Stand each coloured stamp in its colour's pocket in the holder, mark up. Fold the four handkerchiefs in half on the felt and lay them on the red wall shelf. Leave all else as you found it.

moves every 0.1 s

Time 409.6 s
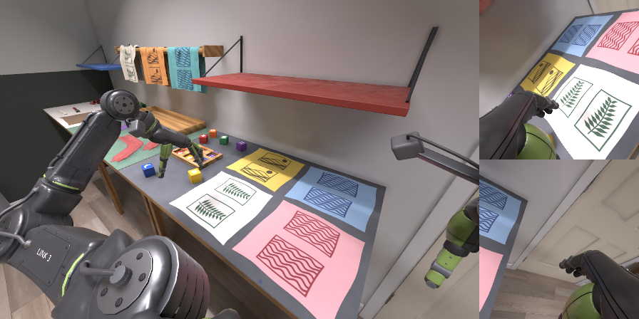C530 R579565292501600500586499551096t515488623i521606624m504606625r487607622l472604602e597524213 L457576366500600500414500449096t515512623i521394624m504394625r487393622l472396602e406574308 E560530

R501500499 L501499499
E490510
E464533
E431563
E404588
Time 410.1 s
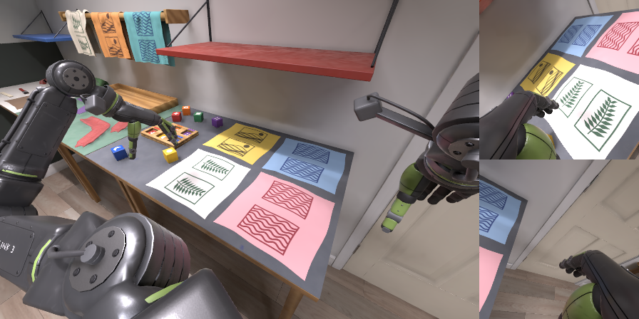C539 R566562306501600500576499565096t515488623i521606624m504606625r487607622l472604602e598520232 L433572358500600500424500435096t515512623i521394624m504394625r487393622l472396602e393570291 E549540

R501499500 E393599
E402590
E430565
hold
hold
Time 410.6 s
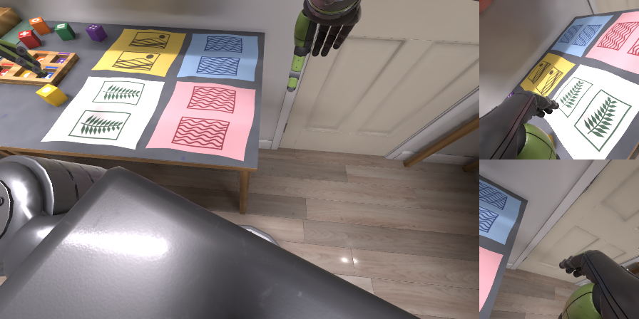C561 R530554331500600501543499590096t515488623i521606624m504606625r487607622l472604602e589513276 L387565325501600500457500410096t515512623i521394624m504394625r487393622l472396602e377563248 E526562

hold
hold
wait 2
R502500499
R506501497500499500500
R512502493500498500500
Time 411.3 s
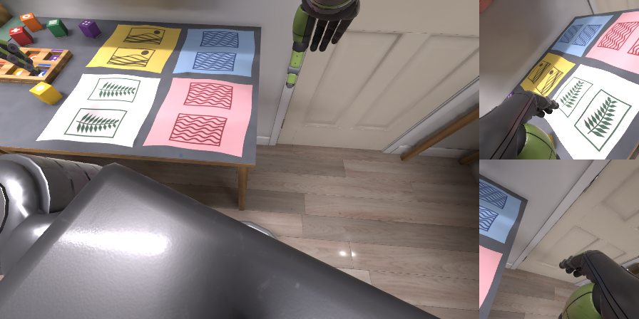C562 R529555331501600501542499591096t515488623i521606624m504606625r487607622l472604602e589513276 L386565324501600500458500409096t515512623i521394624m504394625r487393622l472396602e377563247 E525562

R521503488500496501500
R530505482500495501500
R538507477500494500500
R542508475499492500500
R543508474499492500500
